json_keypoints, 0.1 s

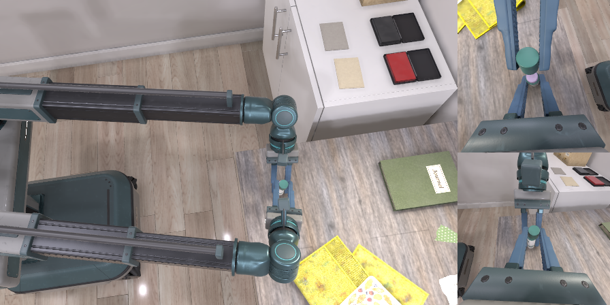R 856 -156 101, 20 83 -51, 97 -24 0, 23. L 858 -139 24, -7 -55 -83, -99 13 0, 23. Camera 718 -437 1018, 1 40 -92, 99 -13 -4
{"right": {"points": [831.5, -255.9, 162.3, 835.3, -150.8, 100.6, 876.6, -160.9, 100.7]}, "left": {"points": [866.4, -73.3, 124.4, 836.3, -136.0, 24.3, 878.8, -141.7, 24.3]}}

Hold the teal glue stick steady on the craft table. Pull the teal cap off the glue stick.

{"right": {"points": [833.1, -270.6, 160.6, 847.6, -169.2, 97.4, 867.0, -173.9, 97.4]}, "left": {"points": [866.4, -72.8, 123.9, 819.5, -133.5, 24.0, 895.5, -143.7, 24.0]}}
